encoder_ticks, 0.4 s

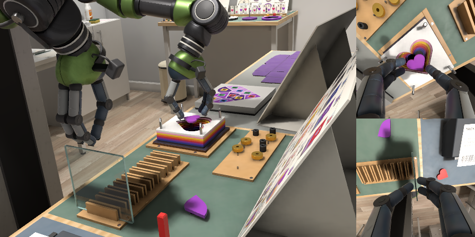R joints 4 -9 105 36 -97 91, 407 -188 167, 0 -7 -100, 0 -100 7, 7, tips 0 -13 145, 12 11 147, -12 11 147. L joints 1 -1 82 28 -107 49, 401 177 75, 2 2 -100, -67 -74 -3, 41, tips 0 29 145, 12 -29 147, -12 -29 147. Torso joints 827. Base. Camera 850 -637 414, -48 80 -36, 87 49 -8
2094,1949,3247,2461,940,3079,7,0,-13,145,12,11,147,-12,11,147,2055,2034,2981,2370,835,2603,41,0,29,145,12,-29,147,-12,-29,147,827,0,0,2048

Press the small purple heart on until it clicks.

2094,1949,3247,2461,940,3079,7,0,-13,145,12,11,147,-12,11,146,2080,1987,3057,2392,959,2822,45,0,31,145,12,-30,146,-12,-31,147,827,0,0,2048
